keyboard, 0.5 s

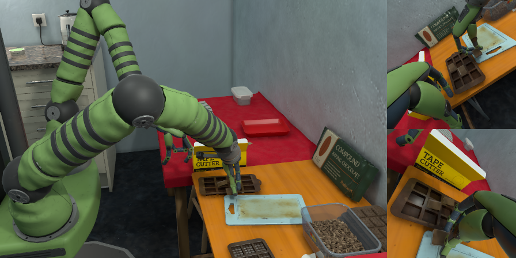R 109 672 1053, 16 99 -3, 21 -1 98, 19, tips 15 19 147, 23 60 144, 6 48 143. L -91 620 1165, 0 100 0, -100 0 -9, 39, tips 16 -2 145, 15 -79 143, 6 -34 81. Camera 718, -2 40 92, 100 4 0

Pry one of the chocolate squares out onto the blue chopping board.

R> d52 f17 s39 e2 j4 x15
